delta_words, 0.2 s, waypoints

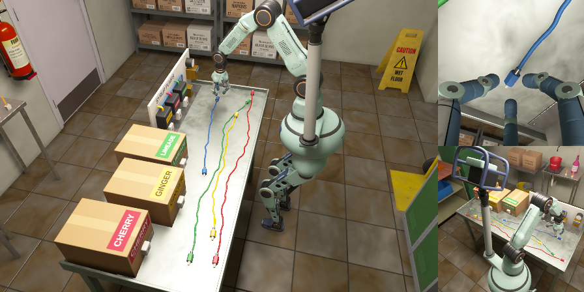R -2 1068 1580, -3 99 12, -98 -5 21, 35, tips 0 -25 147, 22 12 147, -22 12 147. Base. Camera 1154, 0 69 72, 100 0 0

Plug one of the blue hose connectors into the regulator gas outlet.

R left 14 down 28 away 3 ccw 2 close 1t500500500i500500500m500500500 B500500500
